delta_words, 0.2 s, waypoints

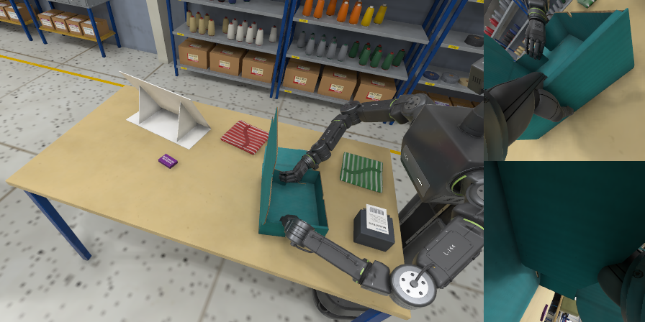R 235 861 739, -85 52 13, -15 0 -99, 0, tips 9 33 103, 17 44 106, 3 43 105, -11 43 101, -26 42 92. L 240 879 490, -2 100 1, -9 1 -100, 4, tips 12 -28 104, 16 -44 105, 2 -44 105, -11 -45 102, -24 -45 92. Base. Camera 906, 5 72 69, 100 -7 0

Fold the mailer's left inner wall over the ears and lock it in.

R left 2 down 5 away 1 tipaway 0t507521490i499484493m500497498r500499500l500499500 L right 1 down 15 tipright 1 close 4t505468484i500514493m502509495r501503499l502503499 B500500500
